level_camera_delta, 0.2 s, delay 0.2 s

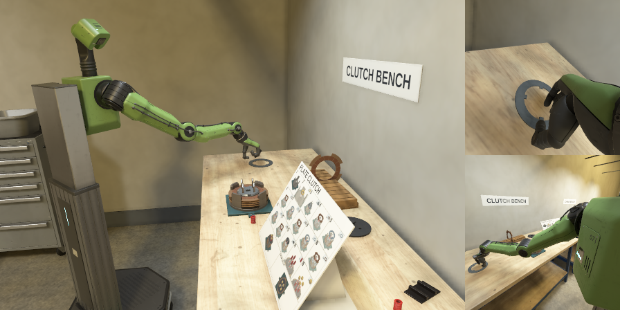R 78 612 1749, 0 100 1, 93 -1 37, 17, tips 17 24 106, 17 70 107, 7 44 75, -10 40 66. Base. Camera 646, -2 32 95, 100 5 0

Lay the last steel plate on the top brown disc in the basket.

R500501498500500500501t500500500i500499500m500500500r500500500 B500500500
